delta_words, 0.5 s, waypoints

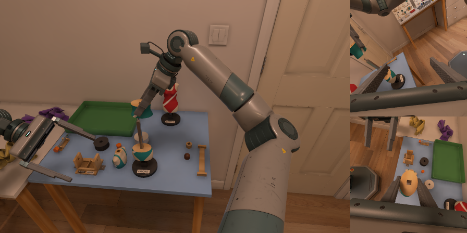R -122 397 577, -55 83 3, 6 1 100, 47. L -294 477 427, 88 46 -12, -30 34 -89, 128. Base. Camera 719, 0 60 80, 100 1 0

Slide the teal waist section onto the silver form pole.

R left 19 down 107 away 5 ccw 1 tipright 1 close 10 L right 0 B500500500
